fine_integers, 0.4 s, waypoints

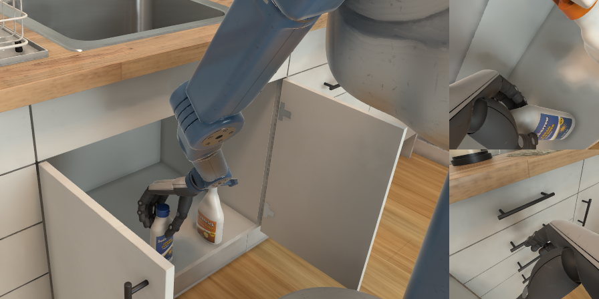R 400 -551 563, 46 49 -75, 67 -74 -8, 136, tips 21 -16 175, 30 149 177, 6 149 178, -18 150 173, -40 147 146. L 653 24 143, 1 36 -93, -100 2 0, 40, tips 21 -35 177, 30 -97 178, 6 -94 178, -18 -91 172, -39 -94 155. Camera -255 795 1105, 58 -65 -50, -71 -70 8
40015,-55074,56344,-25050,-9182,-9108,13630,2132,-1555,17526,2990,14853,17695,566,14922,17793,-1776,14977,17267,-3987,14707,14584,65289,2377,14345,-19937,20396,3784,3985,2115,-3470,17653,2986,-9732,17823,572,-9438,17775,-1797,-9107,17244,-3923,-9415,15525

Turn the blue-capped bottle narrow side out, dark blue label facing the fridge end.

40019,-55073,56347,-25049,-9182,-9109,13630,2119,-1548,17527,2995,14843,17699,560,14914,17796,-1782,14967,17270,-3990,14700,14588,65327,2340,14751,-19932,20393,3783,2406,2416,-6714,16756,2908,-7825,17338,570,-8541,17485,-1797,-9001,17244,-3914,-9369,15522
